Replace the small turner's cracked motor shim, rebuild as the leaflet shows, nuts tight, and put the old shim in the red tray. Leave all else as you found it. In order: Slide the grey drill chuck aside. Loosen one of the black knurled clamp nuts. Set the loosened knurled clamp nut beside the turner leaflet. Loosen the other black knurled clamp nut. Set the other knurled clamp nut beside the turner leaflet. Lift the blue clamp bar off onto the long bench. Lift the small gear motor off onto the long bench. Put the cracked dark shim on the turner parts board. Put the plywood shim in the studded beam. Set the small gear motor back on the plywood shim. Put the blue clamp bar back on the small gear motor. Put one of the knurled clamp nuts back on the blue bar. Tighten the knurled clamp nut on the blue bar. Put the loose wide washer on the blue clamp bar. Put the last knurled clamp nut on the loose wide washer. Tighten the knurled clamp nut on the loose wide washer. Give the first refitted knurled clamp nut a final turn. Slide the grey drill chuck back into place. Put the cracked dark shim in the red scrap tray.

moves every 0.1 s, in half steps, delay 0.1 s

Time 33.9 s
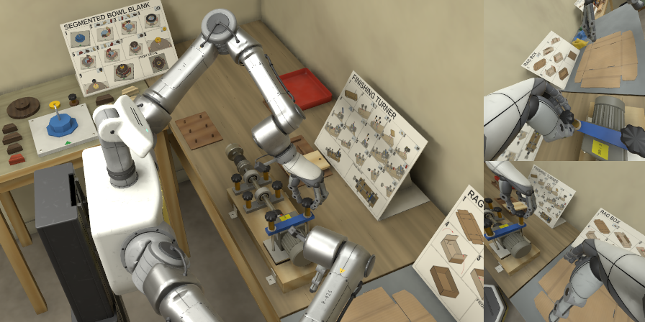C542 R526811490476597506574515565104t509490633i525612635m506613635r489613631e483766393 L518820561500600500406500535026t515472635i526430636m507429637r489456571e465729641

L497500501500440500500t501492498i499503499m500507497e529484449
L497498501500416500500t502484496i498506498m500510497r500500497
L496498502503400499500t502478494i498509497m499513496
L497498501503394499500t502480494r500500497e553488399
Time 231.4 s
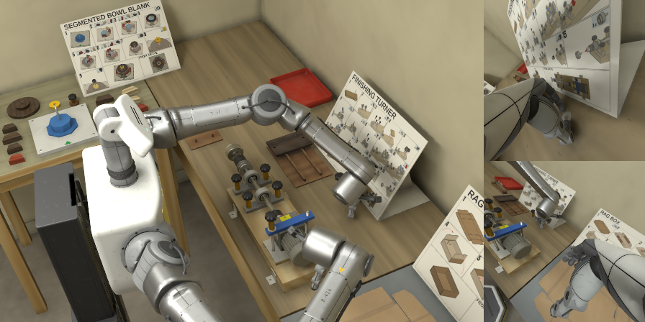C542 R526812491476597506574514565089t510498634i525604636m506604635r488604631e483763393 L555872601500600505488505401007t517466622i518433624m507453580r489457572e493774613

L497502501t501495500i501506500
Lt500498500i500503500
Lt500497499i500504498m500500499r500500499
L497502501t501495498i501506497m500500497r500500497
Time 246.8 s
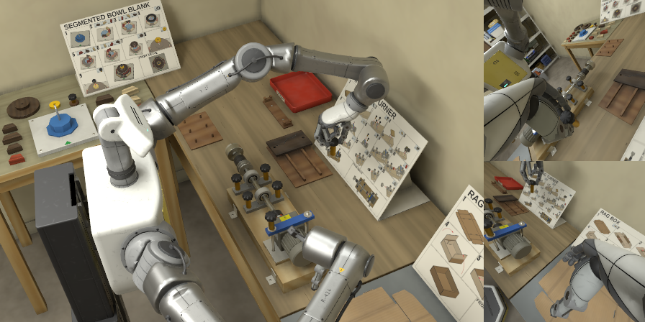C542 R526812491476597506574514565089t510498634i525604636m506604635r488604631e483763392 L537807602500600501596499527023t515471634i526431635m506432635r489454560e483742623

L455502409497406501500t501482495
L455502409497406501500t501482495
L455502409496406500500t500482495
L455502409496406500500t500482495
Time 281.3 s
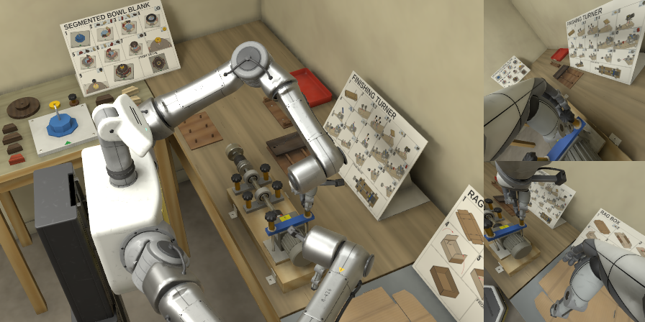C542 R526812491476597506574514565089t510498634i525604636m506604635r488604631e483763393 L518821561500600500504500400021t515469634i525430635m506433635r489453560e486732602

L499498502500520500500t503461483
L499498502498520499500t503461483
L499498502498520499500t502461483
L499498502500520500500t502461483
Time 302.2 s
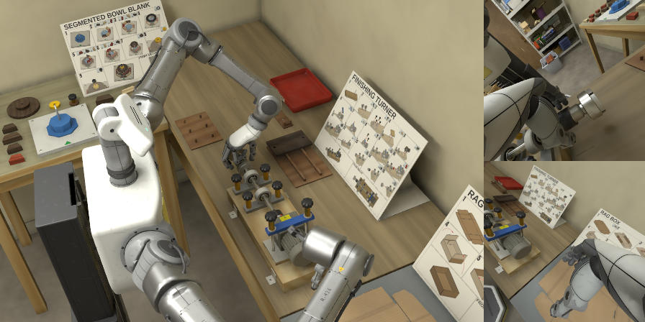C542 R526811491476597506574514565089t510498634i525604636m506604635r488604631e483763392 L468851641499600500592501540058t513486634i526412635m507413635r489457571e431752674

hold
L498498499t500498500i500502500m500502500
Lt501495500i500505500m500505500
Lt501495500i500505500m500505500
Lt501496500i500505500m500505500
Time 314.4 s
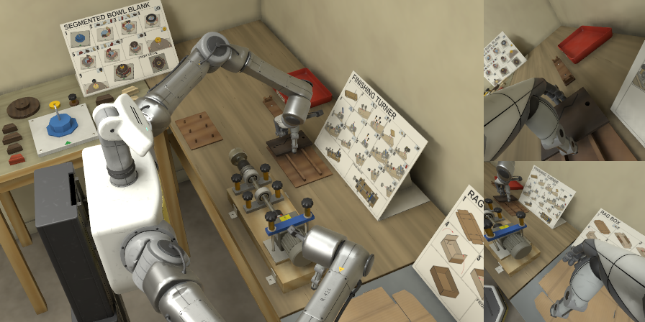C542 R526811491476597506574514565089t510498634i525604636m506604635r488604631e483763392 L510866680501600496539496408084t510500634i526400636m507399635r489455562e452760666

R497490501 L497472501t501465498r500498499
R497490498 L497458501t501465498e494474499
R497490498 L498446499t501465498
R498490499 L499428497t501465498
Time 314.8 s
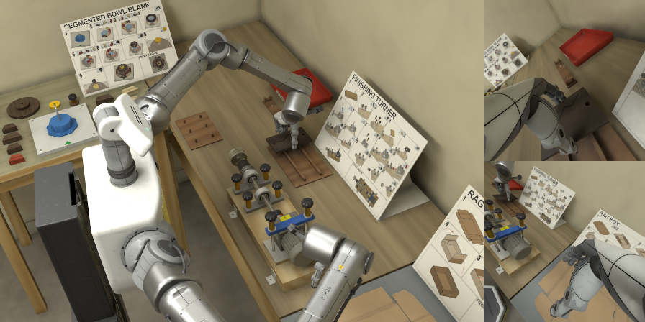C542 R526809491476597506574514565089t510498634i525604636m506604635r488604631e483762392 L510860680502600496539496408084t510500634i526400636m507399635r489454561e450755666

R498492499 L497416498t501465498
R498492499 L495412497t500465498m500518498
R498490499 L494418499500504500500t500465498
R497488501 L495446497500516500500t500465498
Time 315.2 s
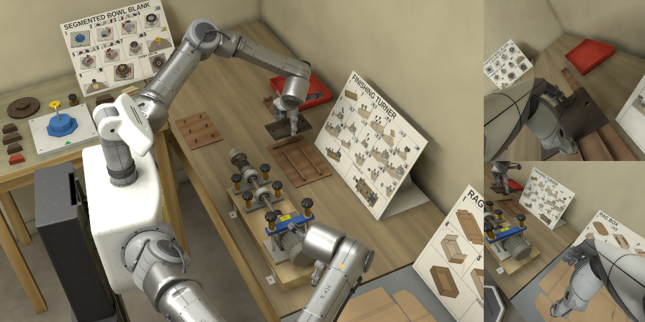C542 R526808491476597506574514565089t510498634i525604636m506604635r488604631e483762393 L510843680502600496538496408084t510500634i526400636m507399635r489454561e443746667

R497488501 L495478497502528501500t500465498
R497488501 L495494497502534501500t500465498
R498486499 L495498497503538499500t500465498
R497484498 L493496496501538498500t500465498
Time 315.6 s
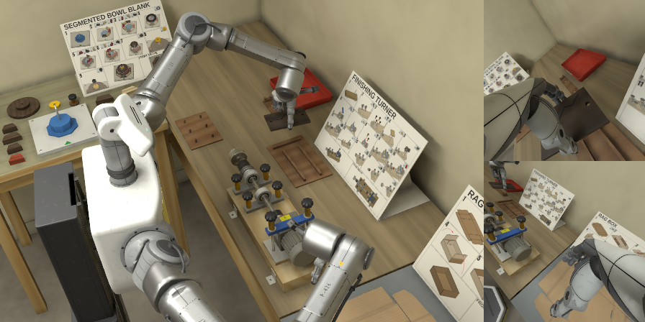C542 R526805491476597506574514565089t510498634i525604636m506604635r488604631e483762393 L509838679501600497515497401084t510500634i526400636m508399635r489454561e438743669

R497484498 L493496496501538498500t500465498e475490506
R498486499 L493496496503536499500t500465498
R498488499 L493496496503536499500t500465498
R498488499 L493496496501538498500t500465498
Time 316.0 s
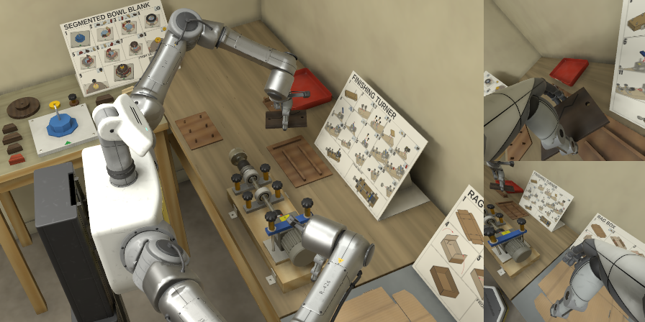C542 R526803491476597506574514565089t510498634i525604636m506604635r488604631e483761393 L508838679500600498491498400084t510500634i526400636m508400635r489454561e431742671

R497486501 L493498496501538498500t500465498
R497488501 L490498496501536498500t500465498
R497490501 L490498496503538499500t500465498
R498492499 L491498495503538499500t501465498
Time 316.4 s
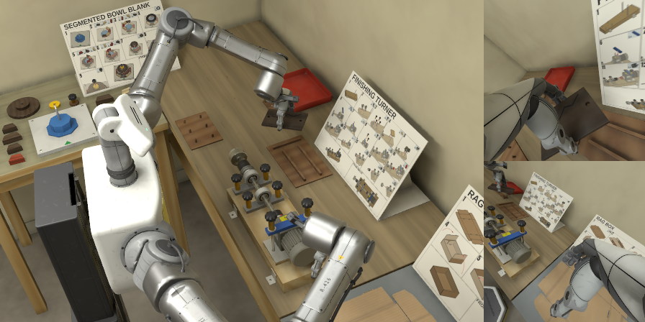C542 R526800491476597506574514565089t510498634i525604636m506604635r488604631e483760393 L507838678501600500461500408084t510500634i526400636m508400635r489454561e424741673

R498492499 L491498495501538498500t501465498
R498492499 L491498495500536500500t501465498
R497492498 L492498498501536498500t501465498
R498494499 L493498496501532498500t501465498e476498504
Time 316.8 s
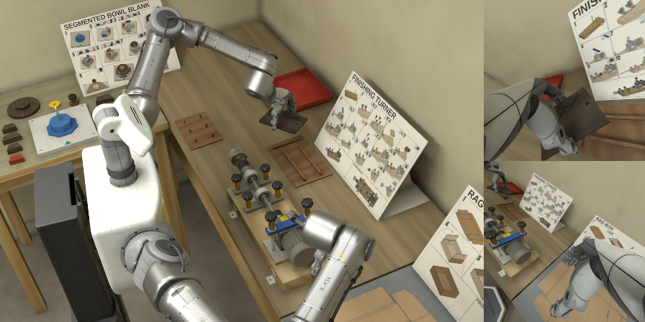C542 R526799491476597506574514565089t510498634i525604636m506604635r488604631e483760393 L506838677500600501440501420084t510500634i526400636m508400635r489454561e416742675

R498494499 L493498496501526498500t501465498
R498494499 L495496497500520500500t501465498
R498494499 L494498499500514500500t501465498
R498494499 Lt501465498
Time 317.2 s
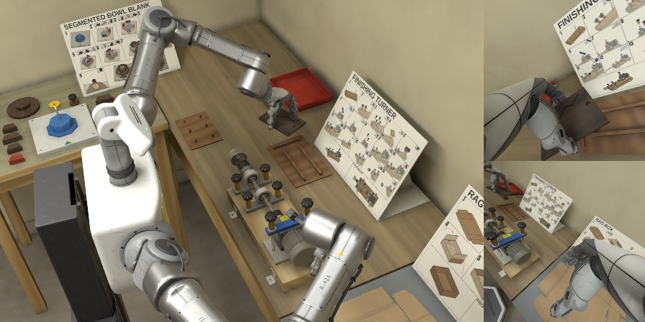C542 R526798491476597506574514565089t510498634i525604636m506604635r488604631e484760394 L505838677501600501427501432084t510500634i526400636m508400635r489454561e412742675

Lt501465498
Lt501465498
Lt501465498
Lt501465498
Lt501465498
R497500498 Lt501465498
R498500496 Lt501465498
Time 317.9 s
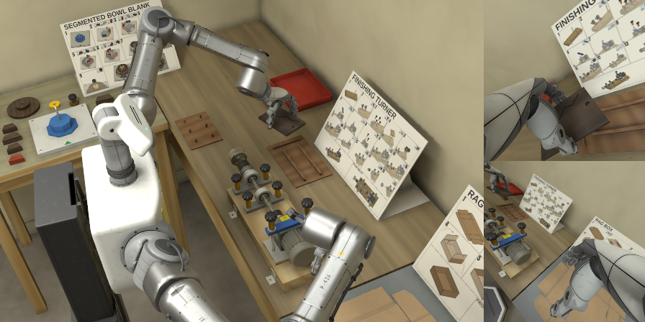C542 R526798491476597506574514565089t510498634i525604636m506604635r488604631e483760394 L505838677501600501426502433084t510500634i526400636m508400635r489454561e412742676

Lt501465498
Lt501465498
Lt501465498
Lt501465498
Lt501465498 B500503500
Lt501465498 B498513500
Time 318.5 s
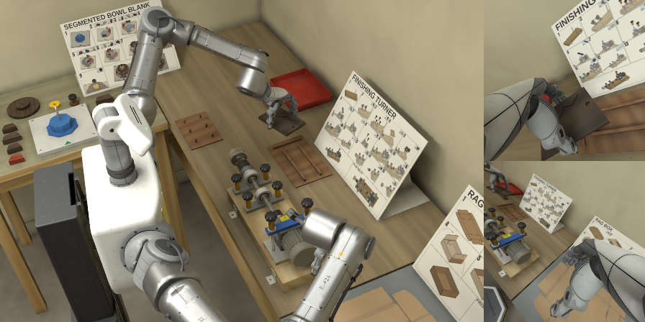C542 R526798491476597506574514565089t510498634i525604636m506604635r488604631e483760394 L505838677501600501426502433084t510500634i526400636m508400635r489454561e412742676

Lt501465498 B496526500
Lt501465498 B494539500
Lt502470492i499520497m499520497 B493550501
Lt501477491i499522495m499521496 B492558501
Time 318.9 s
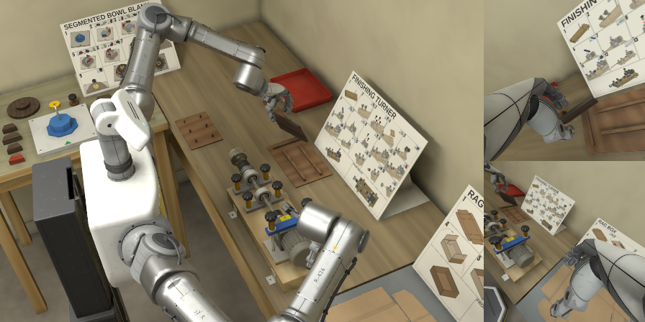C542 R521798501476597506574514565089t510498634i525604636m506604635r488604631e478760408 L500837687501600502426502433033t516467633i525418636m507417633r489454561e405742690

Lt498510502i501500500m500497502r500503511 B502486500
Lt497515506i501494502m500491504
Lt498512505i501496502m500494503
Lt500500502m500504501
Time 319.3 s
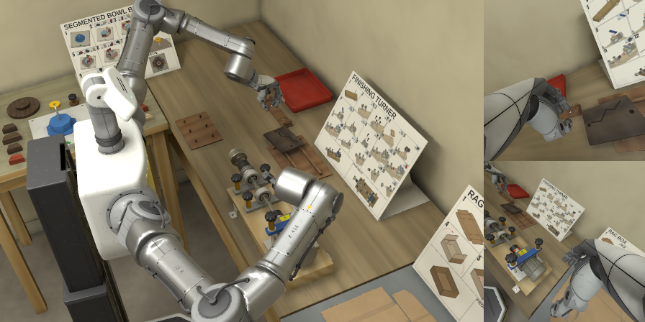C542 R516795510478597503575515565089t510498634i525604636m506604635r488604631e470758402 L496841695502600498426500433030t516468634i525425635m506421635r489457571e407741687

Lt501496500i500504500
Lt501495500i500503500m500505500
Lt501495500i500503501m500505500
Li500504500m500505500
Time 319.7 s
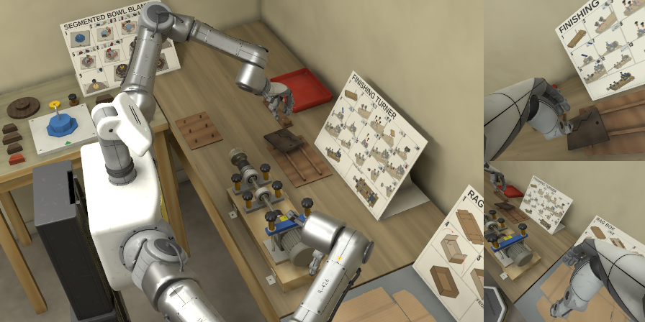C542 R524798504475597505574515565089t510498634i525604636m506604635r488604631e482760405 L501840689500600501426501433018t516463634i525430635m506428635r489457571e407742686

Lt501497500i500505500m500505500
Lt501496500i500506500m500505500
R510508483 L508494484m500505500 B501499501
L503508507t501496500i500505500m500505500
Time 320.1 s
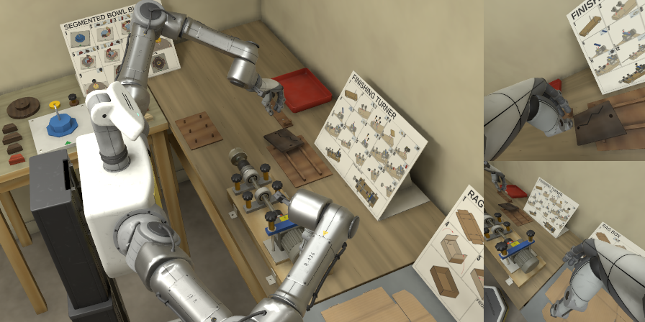C542 R521798500476597507574514565089t510498634i525604636m506604635r488604631e479760405 L499836686501600502426502433007t517459634i525436636m506435636r489457571e407742687

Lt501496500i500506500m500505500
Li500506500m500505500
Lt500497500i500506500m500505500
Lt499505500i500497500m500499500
